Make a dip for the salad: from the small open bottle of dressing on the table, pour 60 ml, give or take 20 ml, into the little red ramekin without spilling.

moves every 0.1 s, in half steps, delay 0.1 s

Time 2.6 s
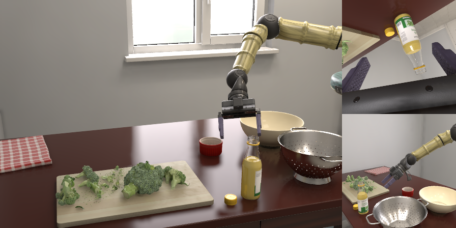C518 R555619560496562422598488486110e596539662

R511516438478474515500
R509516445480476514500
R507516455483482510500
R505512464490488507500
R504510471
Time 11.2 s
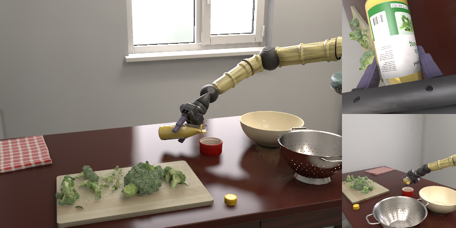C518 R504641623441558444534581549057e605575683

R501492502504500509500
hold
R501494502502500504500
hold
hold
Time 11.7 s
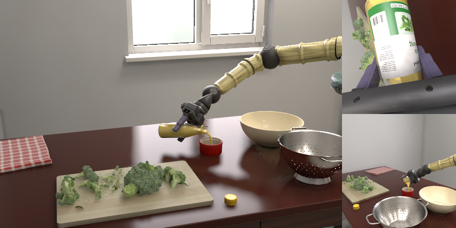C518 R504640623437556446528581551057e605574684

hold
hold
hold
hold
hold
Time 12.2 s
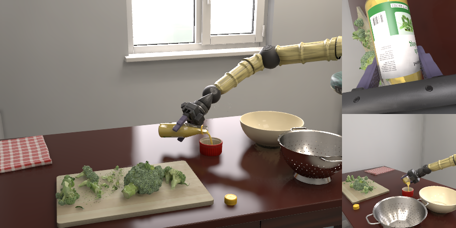C518 R504640623437556446528581551057e605573684

hold
hold
hold
hold
hold
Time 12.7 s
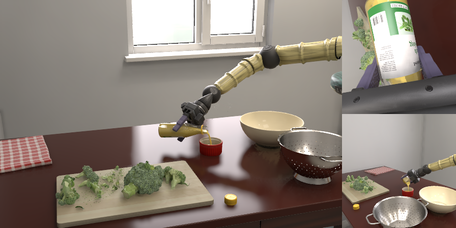C518 R504640623437556446528581551057e605573684

hold
hold
hold
hold
hold
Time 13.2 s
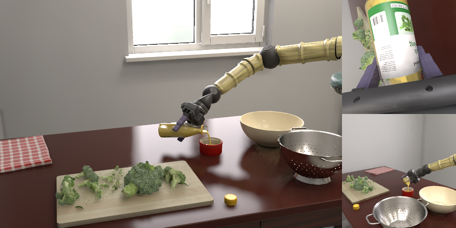C518 R504640623437556446528581551057e605573684

hold
hold
hold
hold
hold
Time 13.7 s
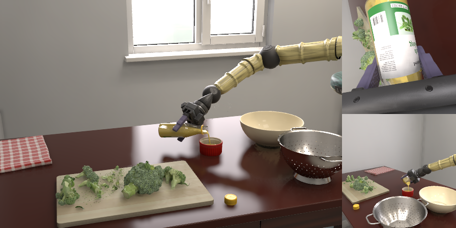C518 R504640623437556446528581551057e605573684

hold
hold
hold
R502498499499500498500
R502500499498500496500
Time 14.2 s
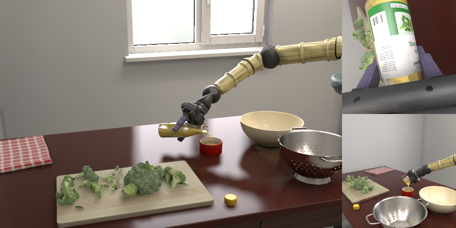C518 R504640623437556446528581551057e605573684

R502504499496500491500
R504504498493500486500
R504502500493500481500
R505496497492500479500
R505490497492500479500
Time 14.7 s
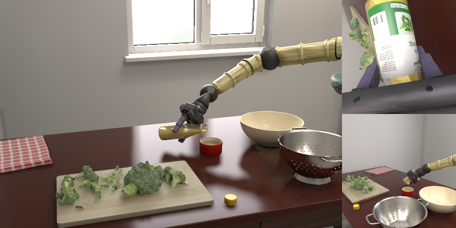C518 R504641623444560443537580548057e604575682

R508488498492500479500
R510486498492500479500
R510484493492500477500
R516478482492500473500
R524474467490502469500
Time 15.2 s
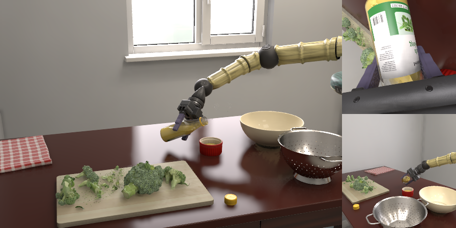C518 R506639622457566438554574541057e602572678

R534468446489502468500
R540464430487504468500
R548462418487504468500
R551464412487504468500e492470482
R551466410488504470500e490478478
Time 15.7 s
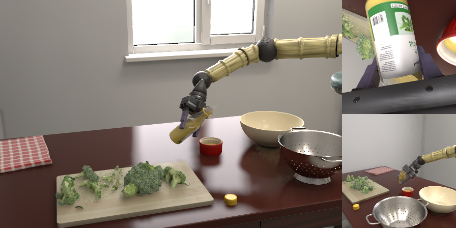C518 R516631606476569432575558532057e599563673

R549470406487504473500e490476474
R549474406488504475500e488480470
R551476406489504476500
R551476406489506476500
R551482406489506476500
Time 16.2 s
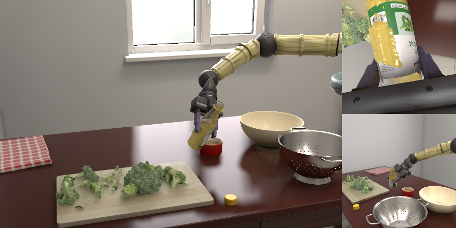C518 R529623580490565425589539522057e596557665

R548486405489504476500
R548490405488504475500
R551494406486504475500
R551500406486504475500
R546504410487504477500
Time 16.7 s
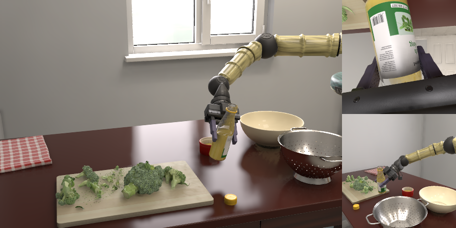C518 R543621554501558418597519515057e593558654

R542510414489504481500
R540516424491504485500
R535520433492504488500
R529526444496502491500
R524530453497502495500
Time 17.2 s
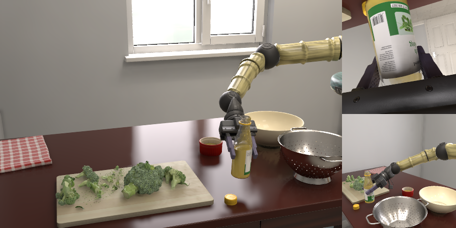C518 R554625531507549413599503510057e592567641

R517532466498502496500
R511532477
R507528488
R504522494
R504514498
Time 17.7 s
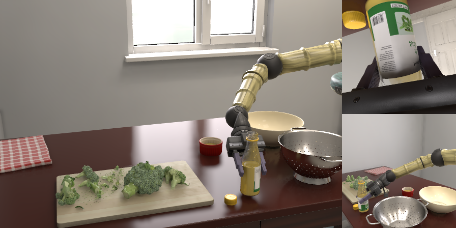C518 R558634522508547412600500509057e593575634

R502508499
hold
R500500500
hold
hold
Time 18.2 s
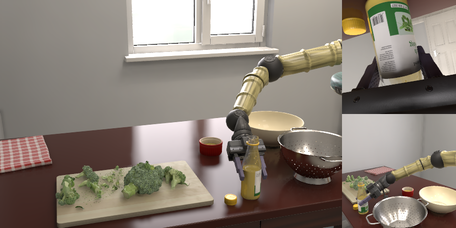C518 R558636522508547412600500509057e593576633

R500498500
hold
hold
hold
hold
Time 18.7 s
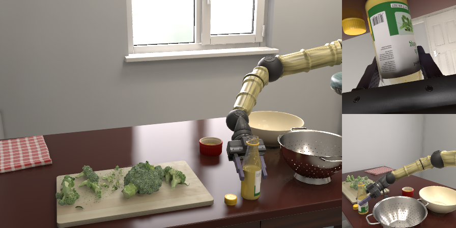C518 R558636522508547412600500509057e593576633

hold
hold
hold
R500498500500500500531
hold
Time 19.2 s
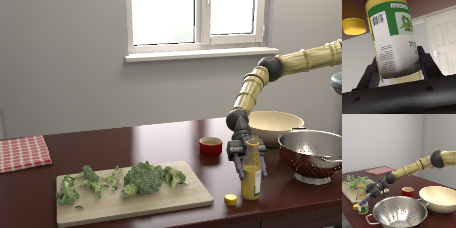C518 R558636522508547412600500509057e593576633

hold
hold
R501500502500500500522
R502498508
R500492518
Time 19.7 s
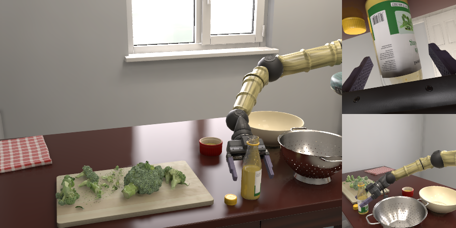C518 R558636522508547412600500509109e593576633

R497482532
R496472544
R496456557
R495444564
R494436562
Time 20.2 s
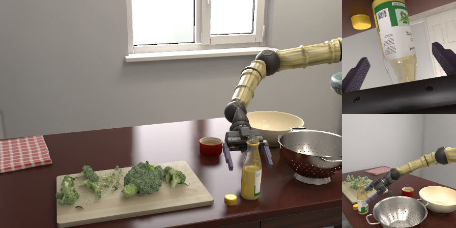C518 R558630531508547412600500509110e592570643

R496434553
R497440541
R498450529
R500466518
R500480509
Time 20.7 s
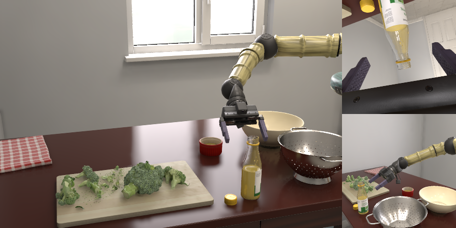C518 R556614545508547412600500509110e593557656

R499490503
hold
R500500500
hold
hold
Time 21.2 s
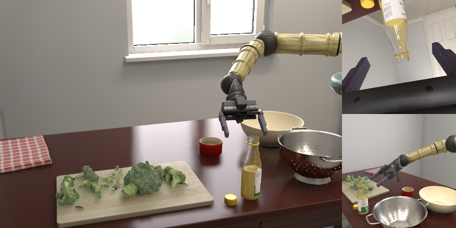C518 R556611546508547412600500509110e594555657

hold
hold
hold
hold
hold
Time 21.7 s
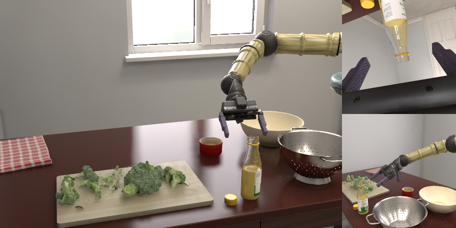C518 R556611546508547412600500509110e594555657

hold
hold
hold
hold
hold
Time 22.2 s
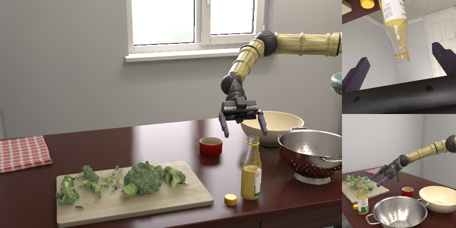C518 R556611546508547412600500509110e594556657

hold
hold
hold
hold
hold
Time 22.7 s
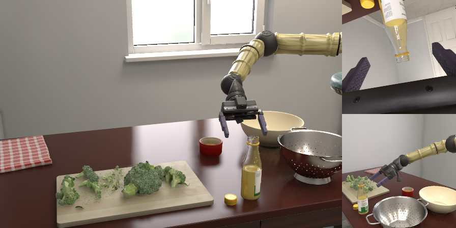C518 R556611546508547412600500509110e594556657

done
